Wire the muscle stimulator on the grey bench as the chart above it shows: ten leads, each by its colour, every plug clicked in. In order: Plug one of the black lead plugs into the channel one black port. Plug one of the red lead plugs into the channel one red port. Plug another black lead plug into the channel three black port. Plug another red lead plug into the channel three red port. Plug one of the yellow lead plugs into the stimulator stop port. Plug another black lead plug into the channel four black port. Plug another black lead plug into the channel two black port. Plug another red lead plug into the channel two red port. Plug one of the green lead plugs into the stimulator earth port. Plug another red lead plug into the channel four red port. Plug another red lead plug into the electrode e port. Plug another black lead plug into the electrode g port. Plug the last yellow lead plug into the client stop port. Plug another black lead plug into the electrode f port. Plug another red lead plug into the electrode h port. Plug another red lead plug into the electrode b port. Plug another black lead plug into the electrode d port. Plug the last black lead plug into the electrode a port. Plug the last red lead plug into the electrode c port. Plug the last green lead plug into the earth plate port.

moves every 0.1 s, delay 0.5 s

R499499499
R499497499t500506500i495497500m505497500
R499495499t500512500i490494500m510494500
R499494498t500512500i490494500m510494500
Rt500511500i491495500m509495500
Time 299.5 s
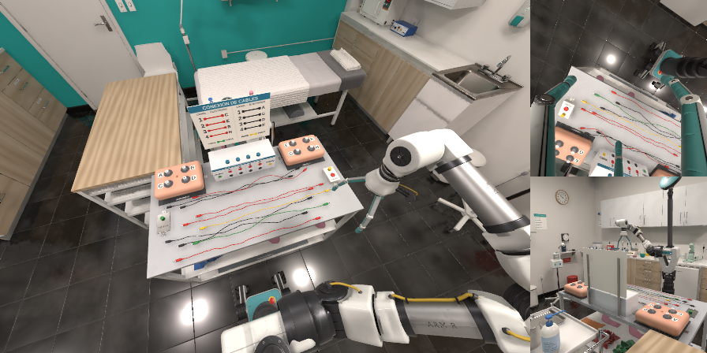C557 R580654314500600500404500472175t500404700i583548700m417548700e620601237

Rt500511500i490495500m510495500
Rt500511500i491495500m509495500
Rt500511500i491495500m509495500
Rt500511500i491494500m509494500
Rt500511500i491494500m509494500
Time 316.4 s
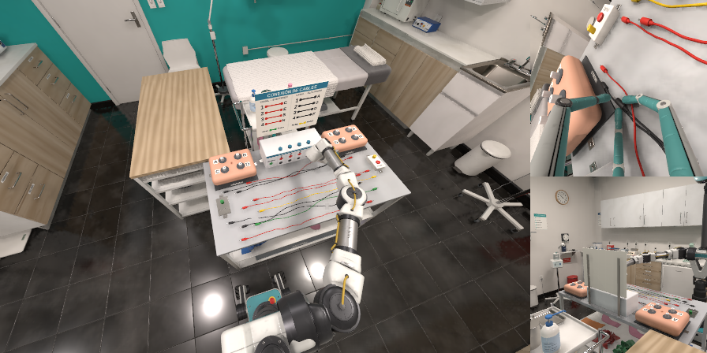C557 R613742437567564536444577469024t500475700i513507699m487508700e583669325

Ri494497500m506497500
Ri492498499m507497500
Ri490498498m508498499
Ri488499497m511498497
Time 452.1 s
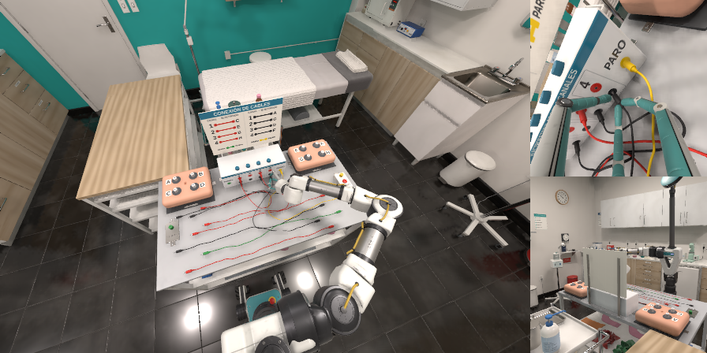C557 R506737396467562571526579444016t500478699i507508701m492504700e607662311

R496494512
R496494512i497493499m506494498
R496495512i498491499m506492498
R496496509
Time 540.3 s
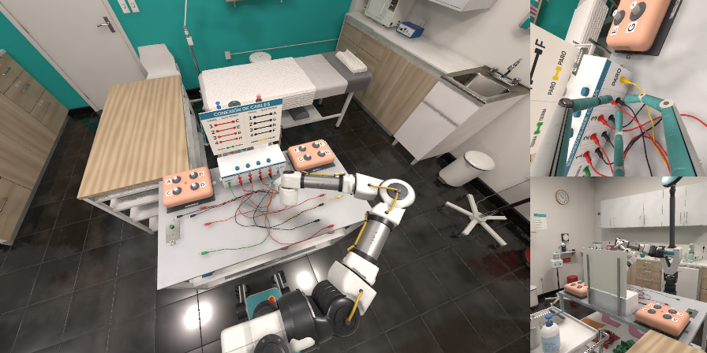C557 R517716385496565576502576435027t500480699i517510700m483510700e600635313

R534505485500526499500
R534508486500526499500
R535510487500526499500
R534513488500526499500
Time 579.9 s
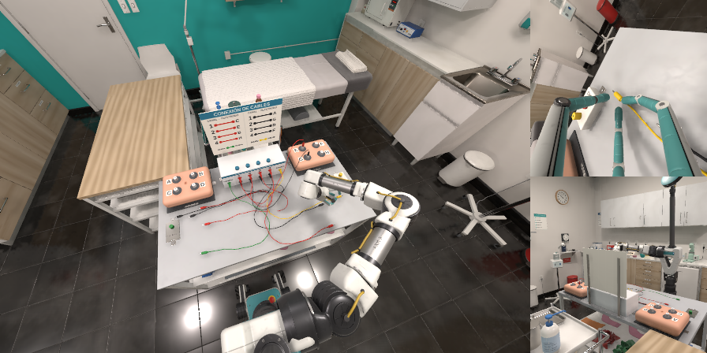C557 R601741367573565523438576480022t500474699i511507700m489506699e613651305

hold
hold
Ri501500500
Ri501501500
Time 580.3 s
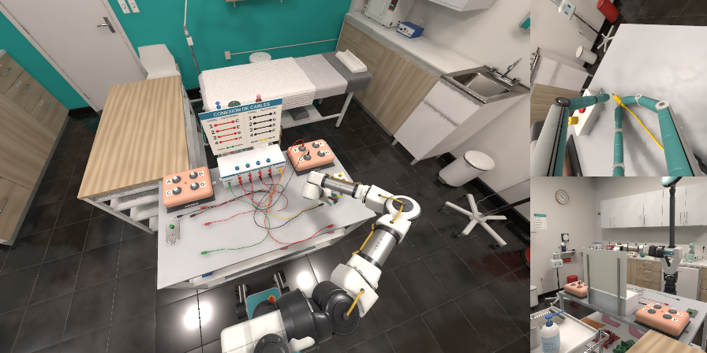C557 R604744368573565523439576480022t500474699i511507700m489506699e613652305

hold
Ri497499501m503499501
hold
Rm503499501
Ri496499500m504498500
Ri494499499m505498499
Ri493499499m507497498
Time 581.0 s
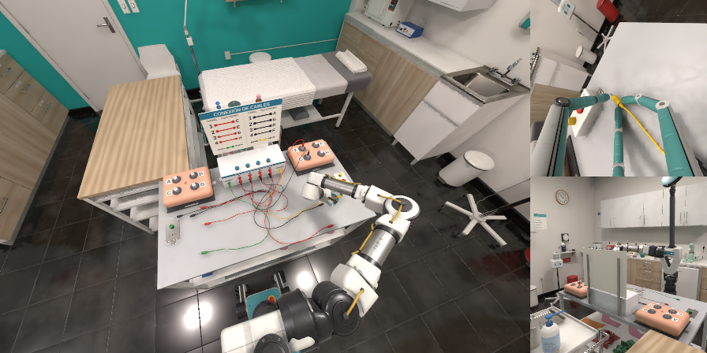C557 R604745368573565523439576480022t500474699i511506699m489506699e613652305

Ri492498497m508498497
Ri492498497
Rm508499497
Ri491499497m509500497
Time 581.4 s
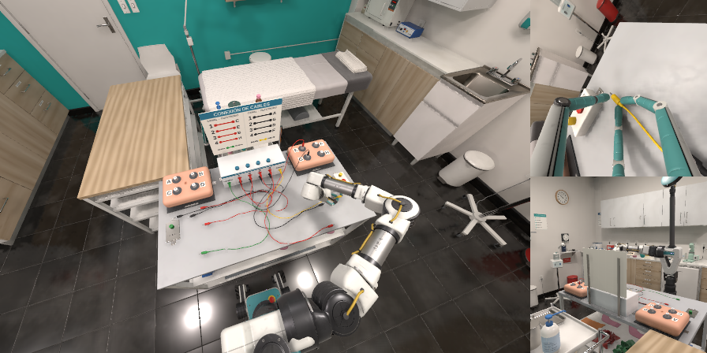C557 R604745368573565523439576480018t500474699i509505701m492504701e613652305

hold
hold
R499497499
R499495499
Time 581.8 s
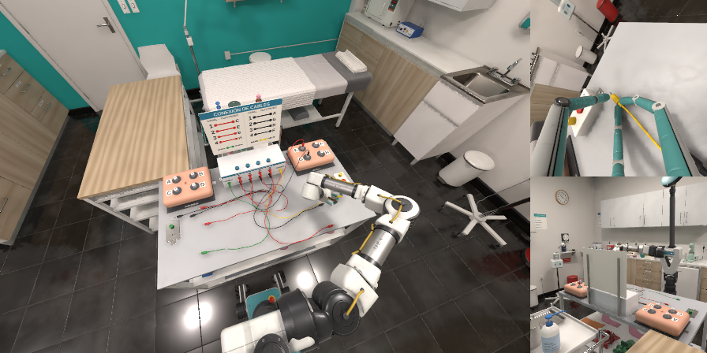C557 R604745368573565523439576480017t500474699i508504700m492503700e613652305

R500489500501500501500
R502482501501502504500
R504474503503505508500
R506469505504507512500
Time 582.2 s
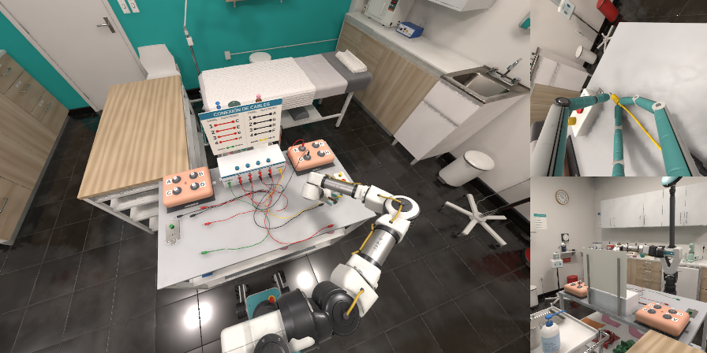C557 R604745368573565523439576480017t500474699i508504700m492504700e613652305

R507469507505509515500
R506472507505510516500
R505478506505509514500
R503484504504507511500
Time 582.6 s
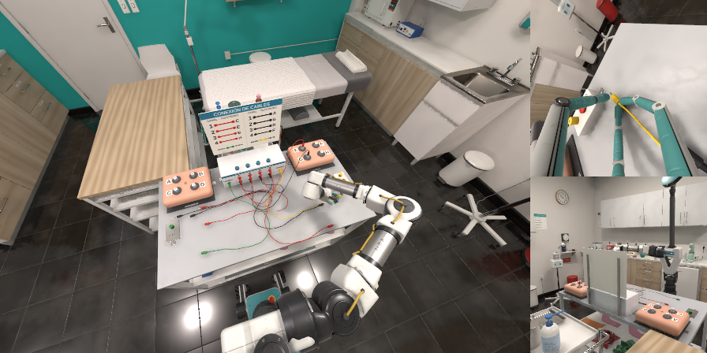C557 R604741368571566523436575482017t500474699i508504700m492504700e616652302

R502490501
hold
hold
hold
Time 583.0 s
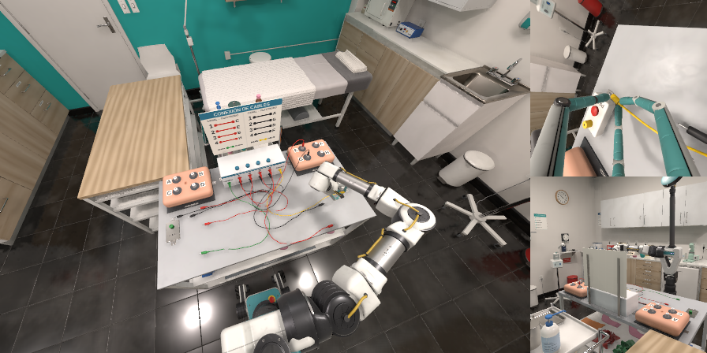C557 R605733371562576520424564492017t500474699i508504700m492504700e622651295

hold
R500496500501501502500
R501493501502503505500
R504487504503506510500
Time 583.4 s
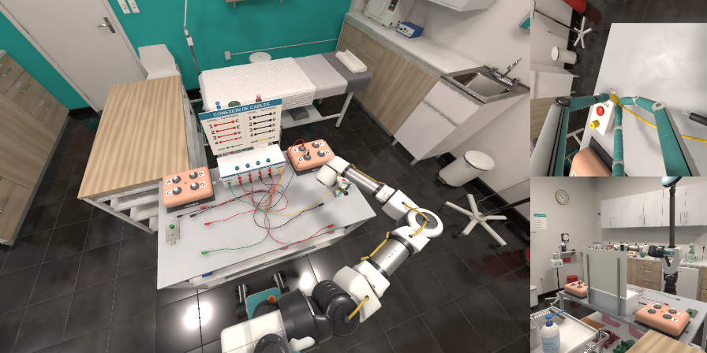C557 R606730371557580519419558497017t500474699i508504700m492504700e623651293

R506482506504509515500
R507477508506511518500
R509476509506512520500
R509475510507512521500
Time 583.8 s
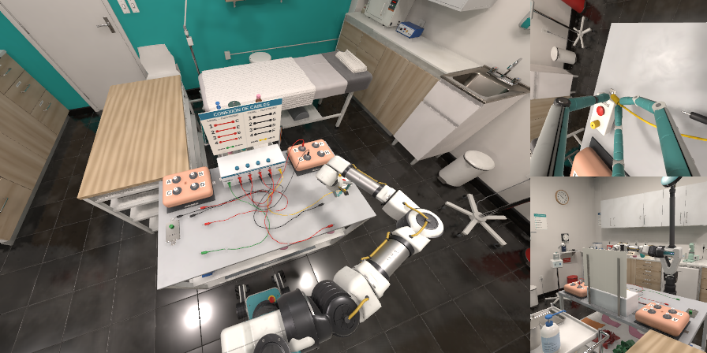C557 R606730372555581519418557499017t500474699i508504700m492504700e624652292

R510476511507513521500
R510476511507513521500
R510477513507513521500
R510478513507513521500
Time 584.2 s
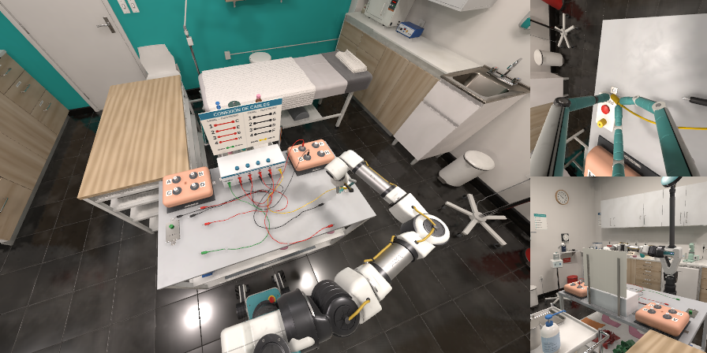C557 R607724374542589518409540511017t500474699i508504700m492504700e627653287

R511479514508513521500
R511481515508513522500
R511483516508513522500
R511485518507513521500
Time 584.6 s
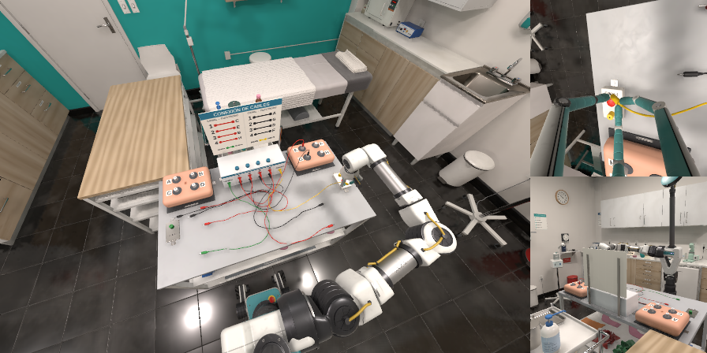C557 R609718379522595520405516527017t500474699i508504700m492504700e630654282

R511488519507513521500
R511492519507513521500
R511497519507513521500
R510502519508513521500
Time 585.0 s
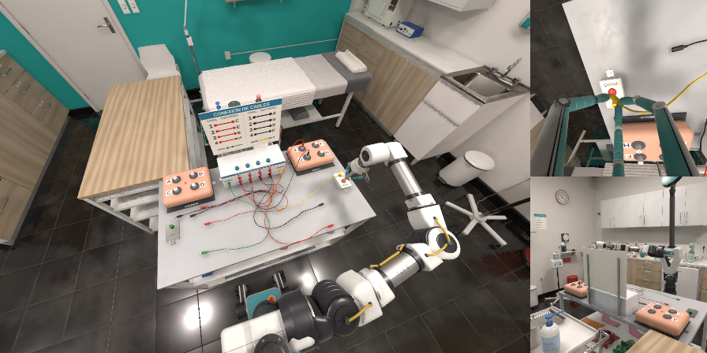C557 R611712384502597526409490541017t500474699i508504700m493504700e631656279

R508507518508513521500
R507512516508512521500
R506516514507512521500
R504521512506511518500
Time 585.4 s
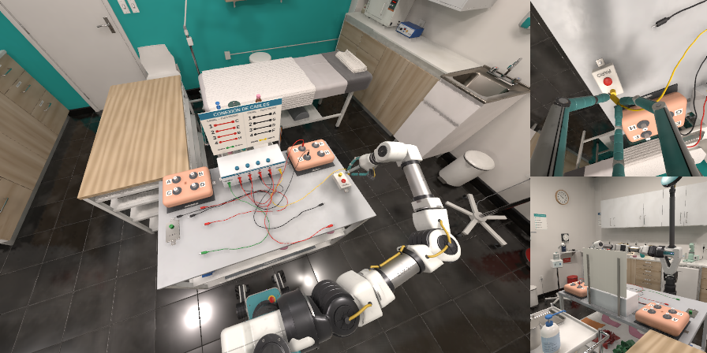C557 R614709392483593534422467552017t500474699i508504700m493504700e632657278

R503523510505509514500
R501521507504506509500
R500516504
R499509502
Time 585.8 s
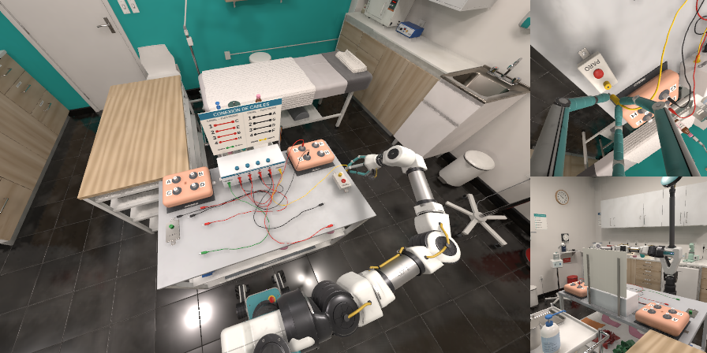C557 R615713398467584544440446558017t500474699i508504700m493504700e632659276

hold
hold
hold
hold
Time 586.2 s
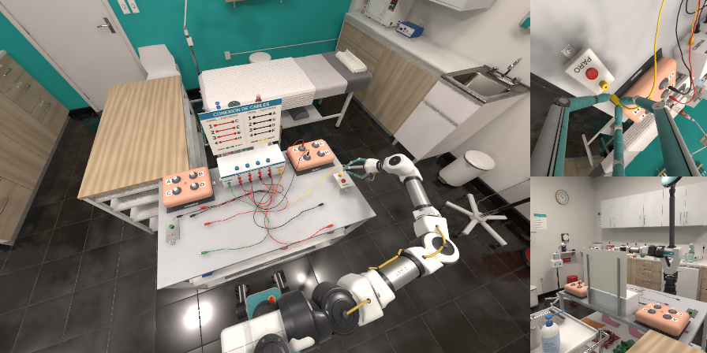C557 R615719402461577550452436560017t500474699i508504700m492504700e633661275

hold
hold
R498497497
hold
hold
